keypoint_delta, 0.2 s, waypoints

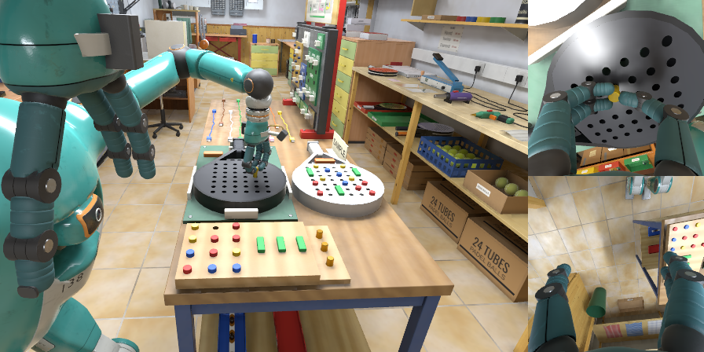R -123 136 220, 0 100 0, 4 0 100, 126, tips 0 -75 146, 12 74 147, -12 74 147. L -8 389 819, 0 100 1, -42 1 -91, 6, tips 0 12 129, 12 -10 131, -12 -11 131. Base. Camera 445, 2 44 90, 100 -4 0

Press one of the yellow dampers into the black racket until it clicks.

L500505500503500504498500494t500489493i500510494m500513492
